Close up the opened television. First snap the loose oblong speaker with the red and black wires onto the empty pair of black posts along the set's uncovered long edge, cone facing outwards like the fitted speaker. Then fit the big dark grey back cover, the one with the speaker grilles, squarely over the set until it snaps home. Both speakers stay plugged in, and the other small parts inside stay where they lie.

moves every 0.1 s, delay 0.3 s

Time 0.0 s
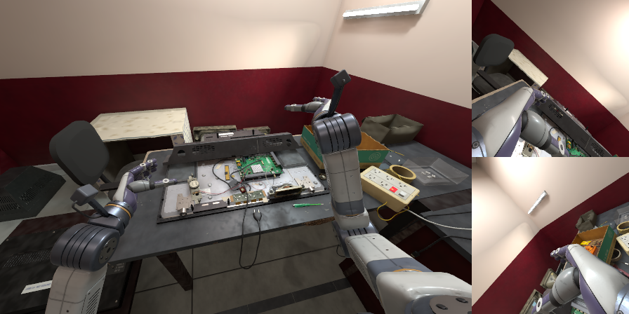C539 R557547377459518589591498542096t515488623i521606624m504606625r487607622l472604602e586613302 L448583337566518573574501433096t515512623i521394624m504394625r487393622l472396602e417636231

hold
B500495500
B500483500
B500467500
B500453500
B500445500
B500442500
B500447500
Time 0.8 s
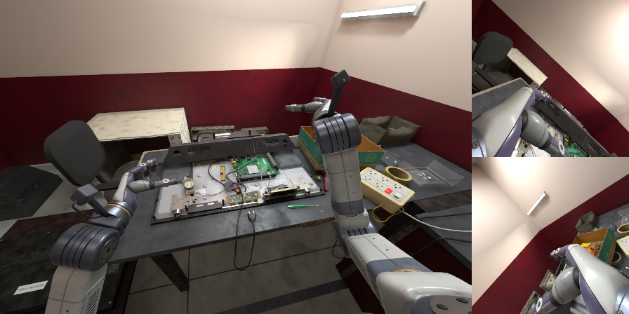C539 R557547377459518589591498542096t515488623i521606624m504606625r487607622l472604602e585613302 L448583337566517573574501433096t515512623i521394624m504394625r487393622l472396602e415636231

B500457500
B500471500
hold
hold
hold
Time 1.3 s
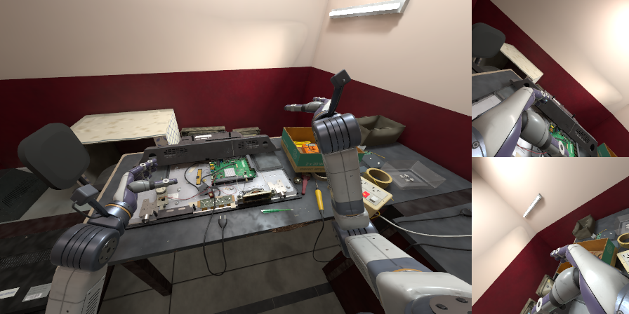C539 R557548377459518589591499542096t515488623i521606624m504606625r487607622l472604602e583613302 L448583337566518573574502433096t515512623i521394624m504394625r487393622l472396602e414636230

hold
hold
hold
hold
hold
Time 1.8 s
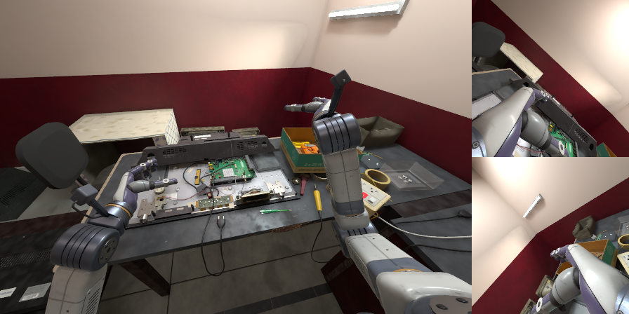C539 R557547377459518589591498542096t515488623i521606624m504606625r487607622l472604602e586613303 L448583337566518573574501433096t515512623i521394624m504394625r487393622l472396602e417636231

hold
hold
hold
Li499500500m500507500r500502500
Li497500500m500533494r500520501l501508504
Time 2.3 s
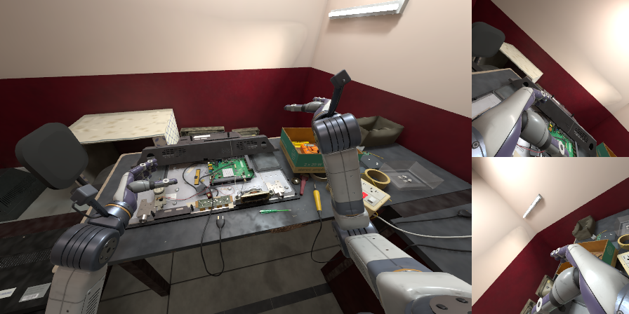C539 R557547377459518589591498542096t515488623i521606624m504606625r487607622l472604602e586613302 L448583337566518573574501433096t515512623i521394624m504394625r487393622l472396602e417636231

Li495500500m501556473r501552487l503537506
Li495500500m502552456r502563458l507561486
Lm502529460r502544447l507556457
Lm501509477r502516459l505528452
Lm501503491r501502485l501504470
Lm500501494l500499493
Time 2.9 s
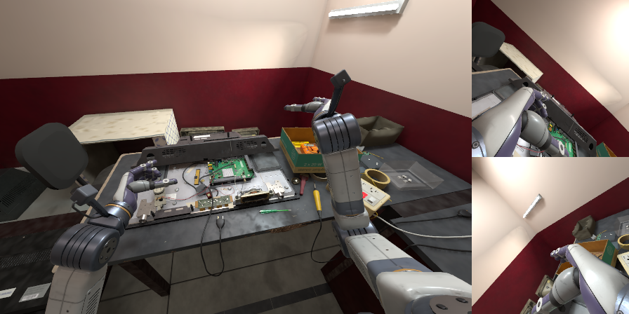C539 R557547377459518589591498542096t515488623i521606624m504606625r487607622l472604602e586613302 L448583337566518573574501433076t515512623i517395624m505448601r488444609l474433608e417636231

Lm500500496r500500498l500500498
Lr500500498
Lt500497501i500506501r500499496
L501504503498500503500t500488502i500517502
L502508506496500507500t500489501i500517501
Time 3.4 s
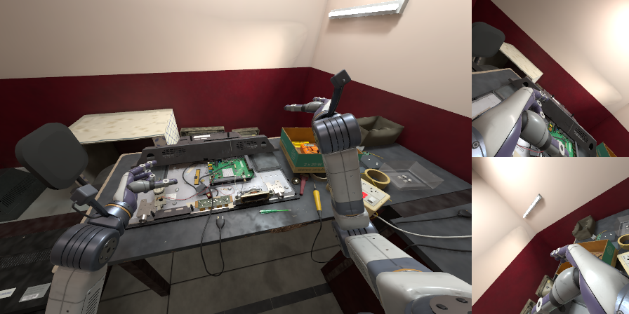C539 R557547377459518589591498542096t515488623i521606624m504606625r487607622l472604602e586613302 L448583337566518573574501433072t515512623i515395624m506457575r490461570l479461562e417636231

L503513509493500512500t500487500i500514500
L503516511492499515500t500491500i500511500
L502518512491499516500t500489500i500506500
L502518512490500517500t500493500i500501500
L500517511490500517500t500488499i500511499m500500499r500500499l500499499
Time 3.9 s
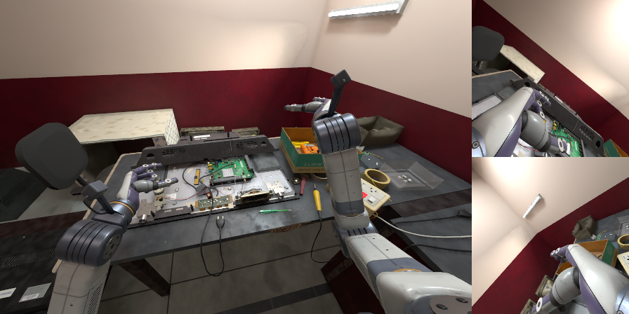C539 R557547377459518589591498542096t515488623i521606624m504606625r487607622l472604602e586613303 L448586339564527572574505433051t515500625i515413625m506457574r490460566l479461560e415635234

L498517511490499517500t499500500i500502500m500500499r500500501
L497516510490499517500t500497500m500500501e489489521
L496515509490500517500m500500501r500500501
L495514508490500517500
L494513508490499517500
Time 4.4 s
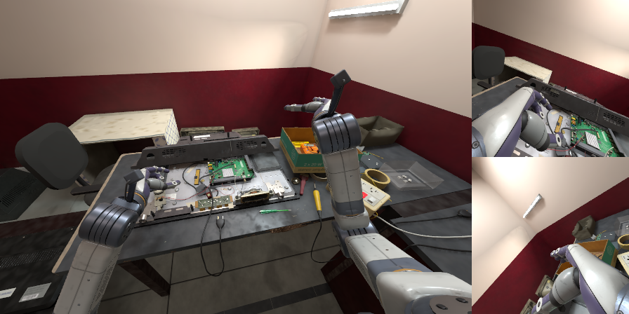C539 R557547377459518589591498542096t515488623i521606624m504606625r487607622l472604602e586613302 L448597345551556566572515432031t515486624i515424625m506457574r490460565l478461559e411632244

L494511507490499517500t500499500
L493510507490500517500
L492508506490500517500
L491507506490499517500
L491505505490499517500e493485520
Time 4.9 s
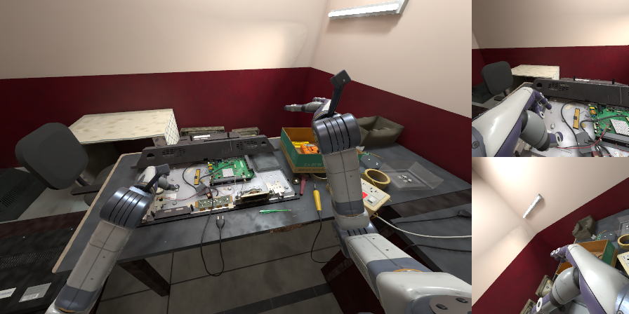C539 R557548377459518589591498542096t515488623i521606624m504606625r487607622l472604602e586613302 L445605348529579554566524429033t515486624i515421625m506457575r490460566l478460559e406626254

L490504505490500517500
L489503505490500517500
L489502505490500517500
L489499505490499517500
L489497504490499517500
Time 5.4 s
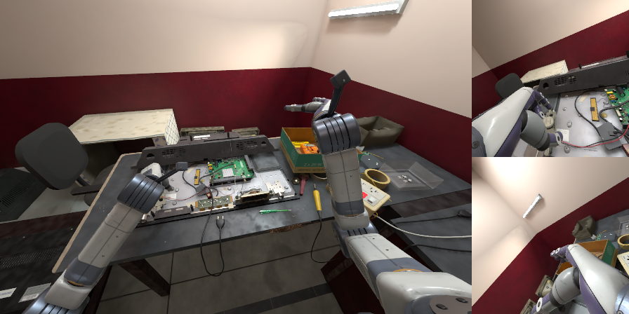C539 R557548377459518589591498542096t515488623i521606624m504606625r487607622l472604602e586613302 L439608351503592539559530425032t515486624i515421625m506457575r490460566l478460559e403619264

L490496504490500517500
L490496504490500517500
L490496505490500517500
L490495505490499516500
L491495506489499516500
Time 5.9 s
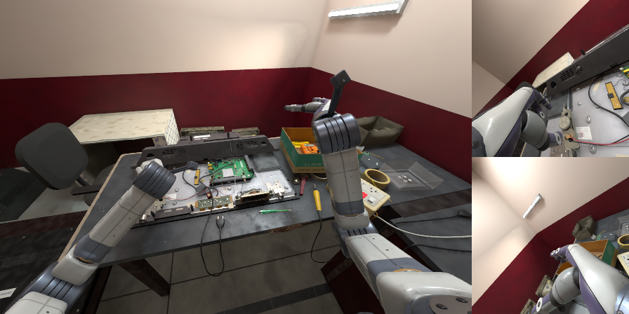C539 R557548377459518589591498542096t515488623i521606624m504606625r487607622l472604602e586613302 L432608352474594523549533420032t515486624i515421625m506457575r490460566l478460559e403612274

L492496507489500516500
L493498508489500516500e511496512
L493501508488499516500e520507509
L496507509487499515500e522508508
L497512511487499513500e516501509
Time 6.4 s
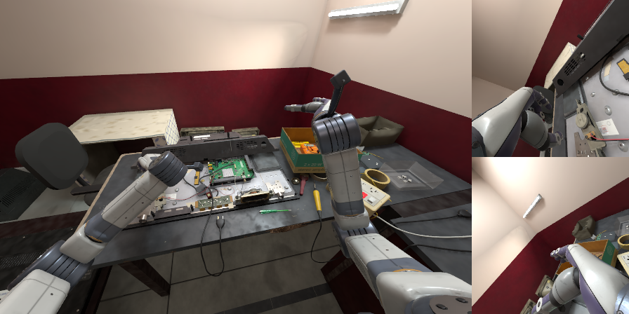C539 R557548377459518589591498542096t515488623i521606624m504606625r487607622l472604602e586613302 L427605355447585506540531414032t515486624i515421625m506457575r490460566l478460559e403604282

L499519512487499511500e514498509
L500525512487499509500
L502526511488499507500
L502523510490499506500
L502518508492499504500
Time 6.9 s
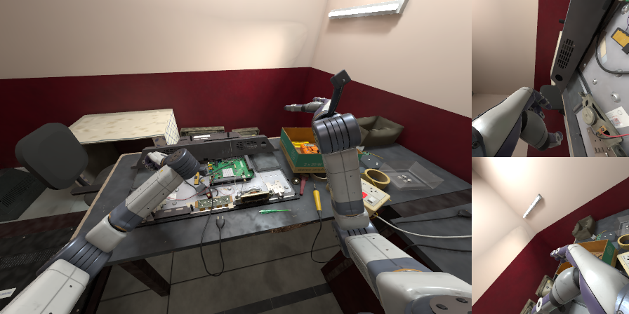C539 R557548377459518589591498542096t515488623i521606624m504606625r487607622l472604602e586613302 L424609359428568487535520409032t515486624i515421625m506457575r490460566l478460559e412605287

L501513506494499503500
L501507503
L501503501
hold
hold
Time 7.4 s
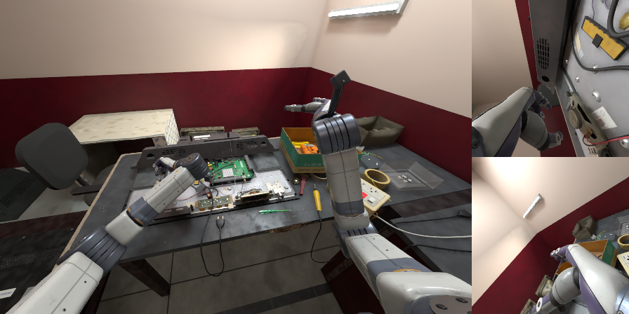C539 R557548377459518589591498542096t515488623i521606624m504606625r487607622l472604602e586613302 L424619363422558474536507407032t515486624i515421625m506457575r490460566l478460559e419605290

hold
L497511498499500501500
L494522496498499502500
L494527496497499502500
L495523498498499502500
L497518498
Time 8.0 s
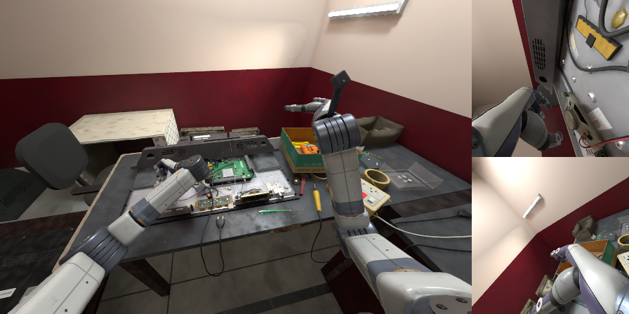C539 R557548377459518589591498542096t515488623i521606624m504606625r487607622l472604602e586613302 L424623363422556474536507407032t515486624i515421625m506457575r490460566l478460559e419606290

L498513499
L499506500
hold
hold
Lt501495500i500505500
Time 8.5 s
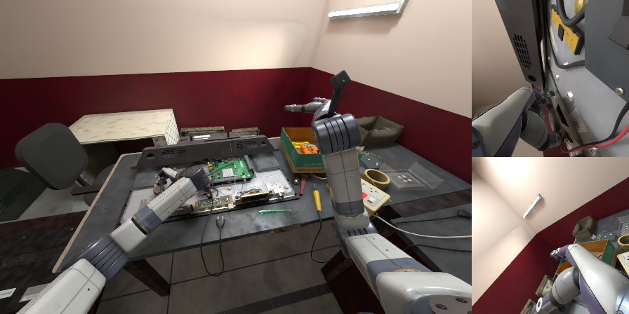C539 R557548377459518589591498542096t515488623i521606624m504606625r487607622l472604602e586613302 L422632362421554471537505407032t515486624i515421625m506457575r490460566l478460559e420609287

hold
Lt501500500i500505500
Lt500502500i500505500
Lt500502500i500505500
Li500505500
Li499505500
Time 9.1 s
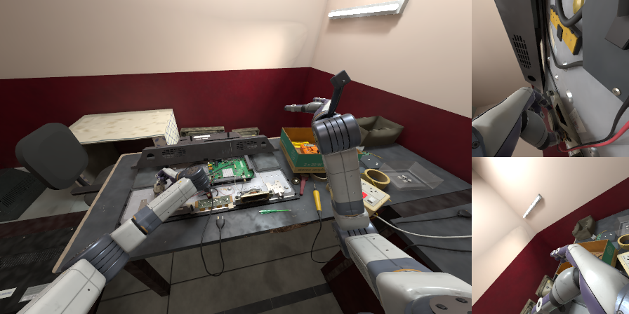C539 R557548377459518589591498542096t515488623i521606624m504606625r487607622l472604602e586613302 L422632362421554471537505407028t515483624i515425625m506457575r490460566l478460559e420610287

Lt501498500i500501500
Lt502481497i502516496m500500498r500500498l501500499
Lt503465491i505530489m500500497r500500497l500500497
Lt504456484i506540481m500500497l501500497
Li506539481m500500497r500500497
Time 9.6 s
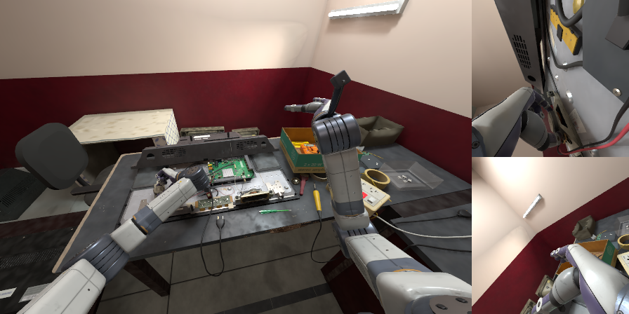C539 R557548377459518589591498542096t515488623i521606624m504606625r487607622l472604602e586613302 L422632362421554471537505407027t515485624i515430626m506457575r490460566l478460559e420610287

Lt504458484i505540481m500500497r500500497l501499498
Lm500500497l500500498
Lm500500497r500500497l500500498
Lm500500497r500500497l500500498
hold
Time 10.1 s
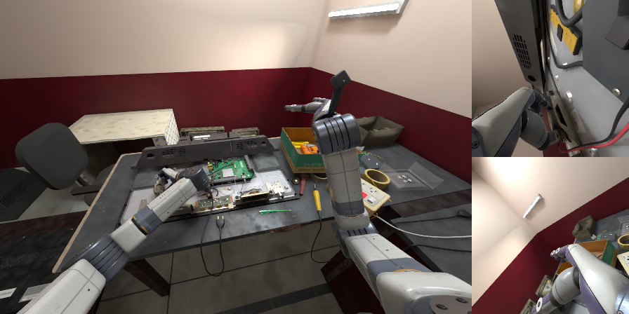C539 R557548377459518589591498542096t515488623i521606624m504606625r487607622l472604602e586613302 L422632362421554471537505407023t515481624i516430625m506456570r490460562l479460555e420610287

R499500500t500505501i500495501m500494500r500494500l500496502 L500499500m500500497r500499497l500499498
R496502499500499498500t500512501i500488501m500488500r500488500l500491505 L500490500497502498500
R493504499499497495500i500486501m500488500r500488500l500492504 L500481501493505497500
R490506498499495493500t500513500i500488500m500488500r500488500l500494503 L500479501490508495500m500499498r499499499l500499499
R488508497499494492500t500512500i500489500m500488500r500488500l501492503 L500483500488510495500
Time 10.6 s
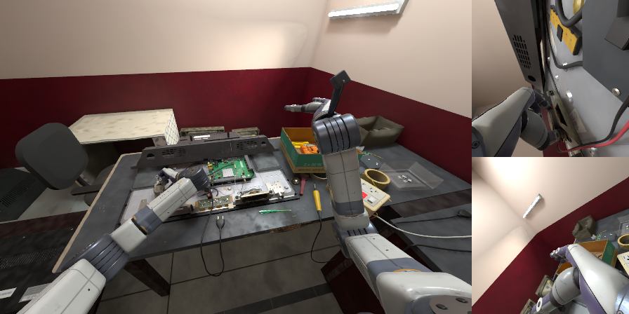C539 R557548377459518589591498542096t515491624i521602625m504603625r488603622l472602603e586613302 L422632362421554471537505407023t515481624i516430625m506456565r490460558l479459552e420610287

R486509496498494491500t500513500i500489500m500488500r500488500l501492503 L500487498488513495500e485491500
R485510496498494490500t500512500i500489500m500488500r500488500l500490502 L500489498488514494500m500499499r500499499
R484511495498493490500t501514499i500494499m500497499r500495500l500492501 L501490498488514494500
R484512495499493490500t500502500i500496500m500496500r500496500l500497500 L501492498488514495500
R484512495498493490500t500507499i500494499m500496499l500496499 L501493498488515495500
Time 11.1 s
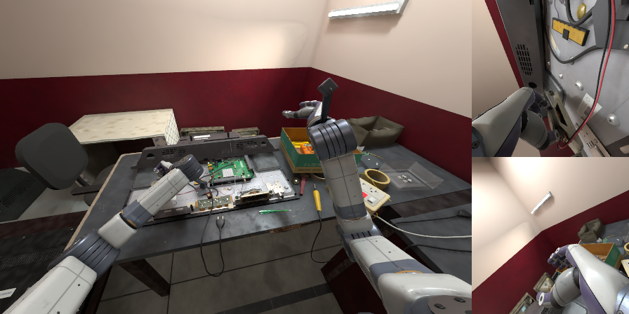C539 R551552376454526585586488550057t515510624i521582626m504584625r488584622l473589609e588614300 L422624361420555475520484403023t515481624i516430625m506455563r490459557l478458551e415606288

R484512495498493489500t501523495i500485498m500490499e511497497 L501494497489515495500
R485512495498493489500t500506500i500497500m500499500 L502495496490516496500
R485513494498492489500t500493501i500505501 L503496495490516497500
R485513493498492490500m500504501 L503496495490517497500
R485513493499493490500 L503497495491517498500
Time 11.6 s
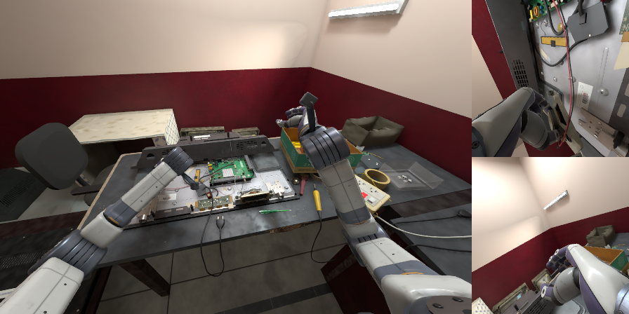C539 R542558373450538578575474560026t516530622i521569624m504574624r488578622l473580609e592614298 L422620361420558484493464407024t515481624i516430625m506455563r490458556l478458551e409603286

R485514493499493490500i500502500 L503498495492517498500
R486515493498493489500t500498500 L504499494492517497500
R487515493498493489500 L505498493492517496500
R487514493498493490500 L504498492492517495500t503459485r500499500
R486515492498493490500 L505498492492517494500t504456483i507543480
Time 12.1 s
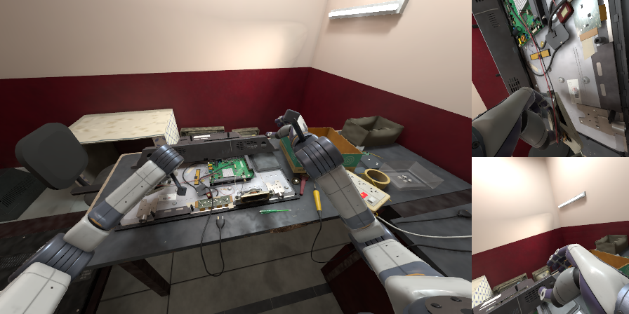C539 R535565369449549570561463570045t515517624i521577625m504577625r488578622l473580609e596613296 L424619359420560499464451421024t515481624i516430625m506455563r490458556l478458551e403602284

R487515492498493490500e508495499 L505498492492516493500
R488516492498493489500 L505497492492515492500
R489515492498493489500 L505497492491514491500
R488516491498492490500 L505497493490513489500
R488516491499492490500 L505498493490511488500
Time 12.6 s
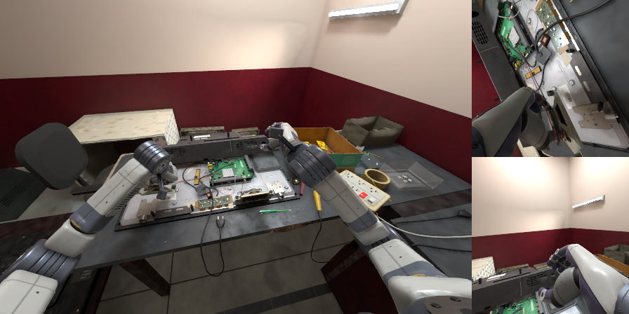C539 R528574365451561562544456578046t515516624i521577625m504577625r488578622l473580609e599612295 L427618355428568513438446443023t515480624i515429626m506455563r490457556l478458551e398601280

R489517491499493490500 L505498494489508487500
R490516491498493489500 L505499494487506486500
R490516491498493489500 L506499495487504486500e500492506
R491516491498493489500 L505500496487502486500e496488506
R491517490498493490500 L504500497486500486500e495486506
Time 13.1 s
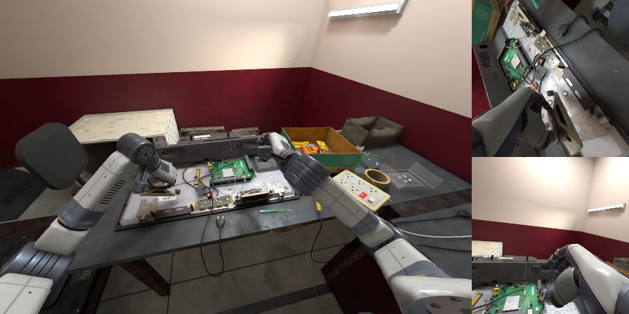C539 R522582361456571555525452584046t515516624i521577625m504577625r488578622l473580609e602610294 L430617352446583512419453466023t515480624i515429626m506455563r490457556l478458551e397600280

R492517490498493490500 L504500497485500486500e497487506
R492517490498493490500 L504501497486499486500e498488506
R493517490498493489500 L504502497486499487500e499489506
R493517489498493489500 L504503497485499487500e501490507
R493517490499493490500 L504503498485499487500e503491508
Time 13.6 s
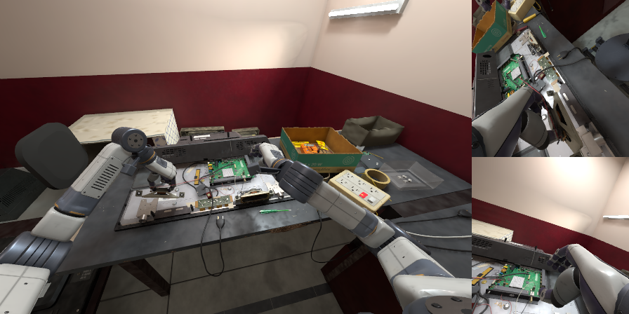C539 R518591356464581547506452587046t515516624i521577625m504577625r488578622l473580609e603609295 L434618349468594491408467478023t515480624i515429626m506455563r490457556l478458551e396595283

R494516490499493490500 L504505498485498488500e506495508
R495516491498493490500 L504505498485498488500e507495508
R496514492498494491500 L504506497485498489500e508496509
R496513492498495492500 L504507498485498489500e511498510
R497512492499495493500 L505507499486499490500e514500510
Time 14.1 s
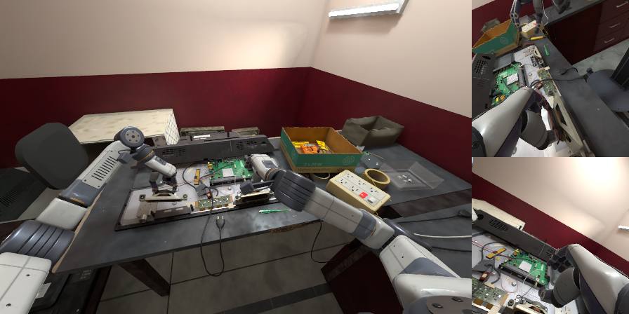C539 R515600350475588541486455588046t515516624i521577625m504577625r488578622l473580609e604608295 L437620347490593465403483482023t514480624i515429626m506455563r490457556l478458551e397590286

R498510494499495494500 L504507499487499491500e512498509
R499509495499496495500 L503506498489499493500e508495508
R498507495499497496500 L502505498491499494500
R498506496499498496500 L502503499493499496500
R499505496499498496500 L502503500495499497500
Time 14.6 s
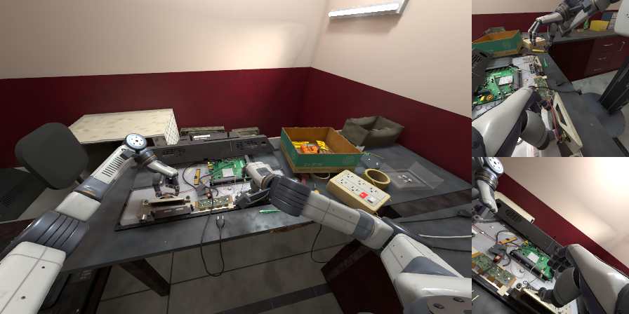C539 R514607346483591537472460587046t515516624i521577625m504577625r488578622l473580609e604607295 L439623345507582443402496482023t514480624i515429626m506455563r490457556l478458551e402589291

R500503498 L501501500
L500500500499500499500
hold
hold
hold
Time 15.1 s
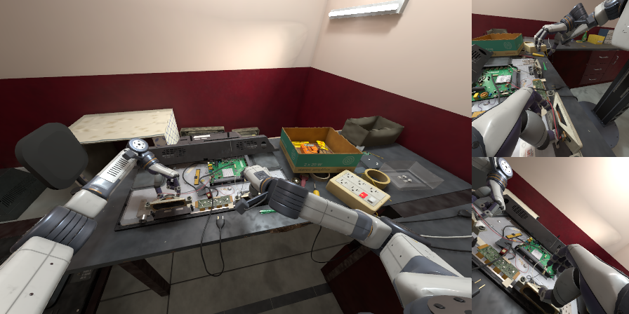C539 R513609345487593535467463587046t515516624i521577625m504577625r488578622l473580609e604607296 L441624344512576436402500481023t514480624i515429626m506455563r490457556l478458551e406588293

R488501497500499500500 L500502500
R475502494500498500500 L500504499499500500500
R462502490499497500500 L500506499498499500500
R456503489499496499500e457512518 L500505499
R451503487499496499500e451510519 L500505499499499500500
R449503487499496499500 L500505499
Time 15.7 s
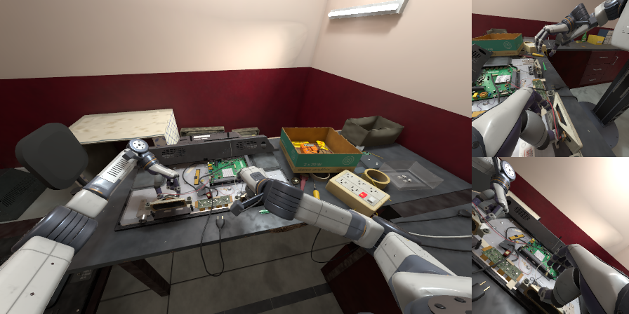C539 R508610344486593535466463586046t515516624i521577625m504577625r488578622l473580609e599609298 L440625344513575435402500481023t514480624i515429626m506455563r490457556l478458551e406589294

R448503486498496499500 L500505500499499500500
R449503487498496499500 L500504500
R449504486498495500500e452503507 L501504500499500500500
R450504486499495500500e455500505 L501504499499500500500
R451504487499496500500e456499502 L501504500
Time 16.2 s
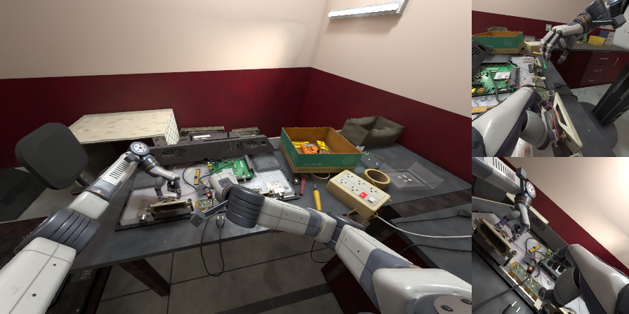C539 R484611337486594532460465585046t515516624i521577625m504577625r488578622l473580609e575615306 L441627344514574434402500480023t514480624i515429626m506455563r490457556l478458551e407590293

R453504488499496500500e458498499 L500503500
R459508491499497500500e466499497 L499503500
R465512495499498500500 L500503500
R474516499 L500503500
R482518502500499500500 L500502500
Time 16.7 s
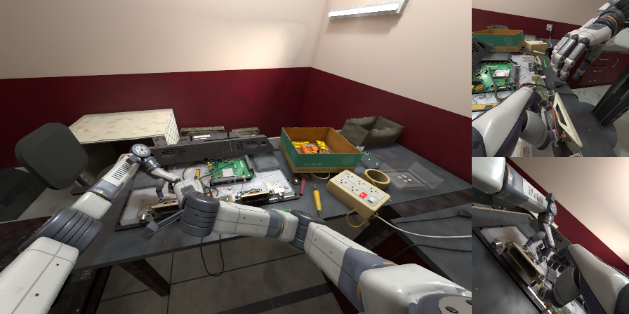C539 R459613331484595528453468582046t515516624i521577625m504577625r488578622l473580609e551615308 L441629344514573433402500479023t514480624i515429626m506455563r490457556l478458551e408590294

R489516503 L500502500
R493512502
R497507501
L500500500
hold
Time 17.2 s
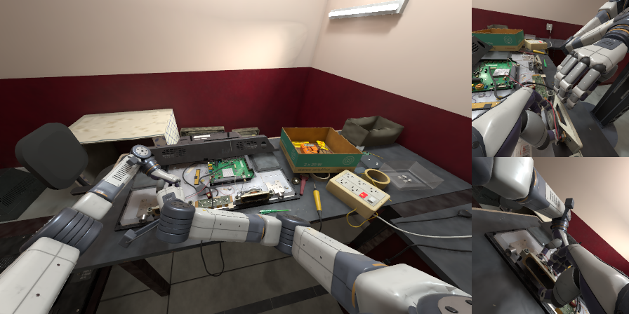C539 R446621330484595527451469581046t515516624i521577625m504577625r488578622l473580609e542616306 L441631344514573433402500479023t514480624i515429626m506455563r490457556l478458551e408590294

hold
R500501500 L500501500
R500503501 L500503500
R500504501 L500504500
R500505500 L500505500
R500505500 L500505500
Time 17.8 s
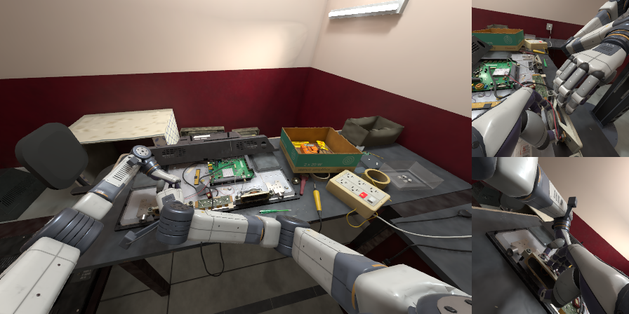C539 R445623330484595527451469581046t515516624i521577625m504577625r488578622l473580609e542617305 L441631344514573433402500479023t514480624i515429626m506455563r490457556l478458551e408590294

R500505500 L500505500
R500505500 L500504500
R500505499 L500504500
R500505500 L500504500
R500500500 L500500500
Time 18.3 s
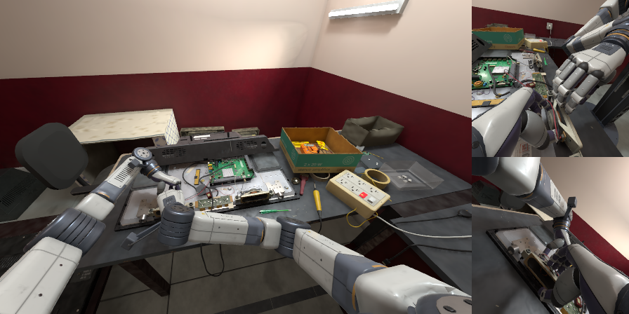C539 R445625331484595527451469581046t515516624i521577625m504577625r488578622l473580609e543617305 L441634344514573433402500479023t514480624i515429626m506455563r490457556l478458551e409591294

hold
hold
hold
hold
hold
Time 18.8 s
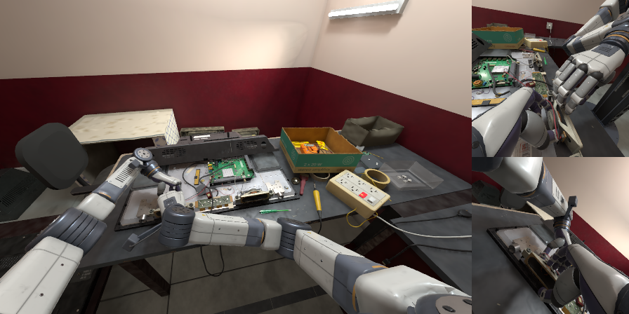C539 R445626331484595527451469581046t515516624i521577625m504577625r488578622l473580609e543618304 L441634344514573433402500479023t514480624i515429626m506455563r490457556l478458551e409591294

hold
R499501500
R499504499499501501500
R500506499
R500506500
R500505501
R500506500
R500506500
R500507500
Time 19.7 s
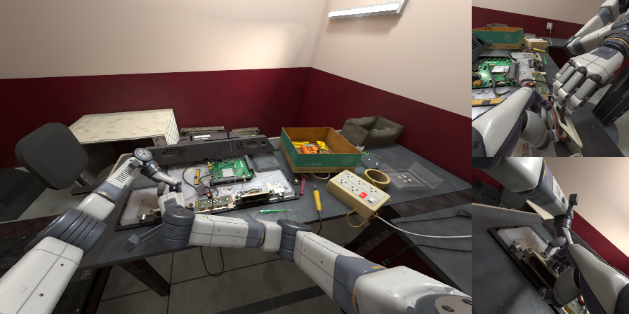C539 R445628330484595526452469582046t515516624i521577625m504577625r488578622l473580609e543619303 L441634344514573433402500479023t514480624i515429626m506455563r490457556l478458551e409591294

R500509500
R500511500
R500513500
R500515500i500499500
R500517501
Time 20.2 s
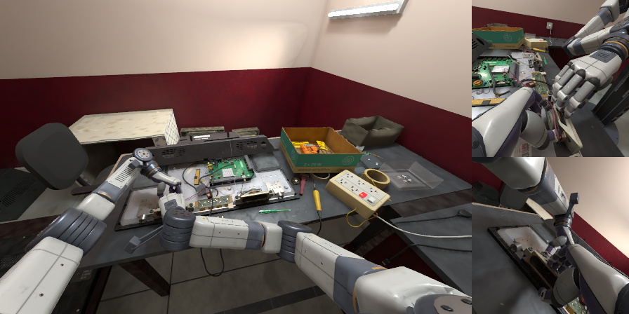C539 R444629331483595527452467582046t515516624i521578625m504578625r488578622l473580609e544619303 L440634344514573433402500479023t514480624i515429626m506455563r490457556l478458551e409591294

R500518501
R499501501500500500500i501498500m501498502 L499501501
Rm501497502
Ri500497501m501497502 L499500501500500500500
Rm500499500
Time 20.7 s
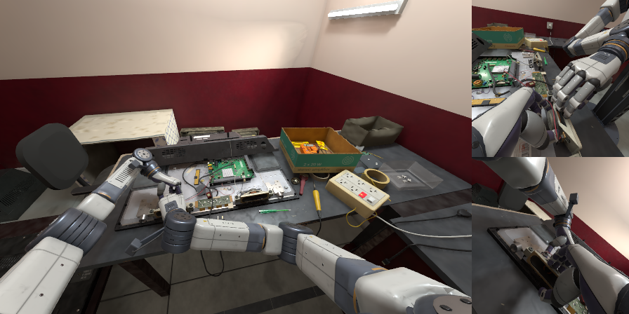C539 R444630331481594529453465581047t515516624i521579625m504579624r488578622l473580609e544620302 L440635344514573433402499479023t513480624i514429626m506455563r490457556l478458551e409591295

hold
Ri500499500
R500502501499500499500
R501500501497500497500 Lt505466489i506536486m500501502r500501501l501501501
R501499501496499496500i500500499 Lt502486497i502514496m500501506r500500504l501501504
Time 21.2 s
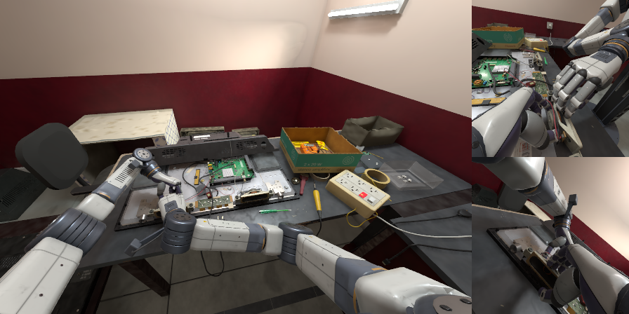C539 R444629331481594530453465581046t515516624i521577626m504577626r488578622l473580609e544620302 L440635344514573433402499479023t514479624i515429626m506455563r490457556l478458551e409591294

R501497501497499497500 Lt502502500i501496500m500501510r500501506l500501505
R501494501 L499499502t502505500i501493500m500500507r500501505l500501504
R503485499499500499500m500501500 L498492507t501506500i500493500m500500506
R508475497 L498483514501500500500i500494499r500500502l500500502
R521470497i500501500e509492510 L498475515506500501500t501504500i500498499r500500502l500500502
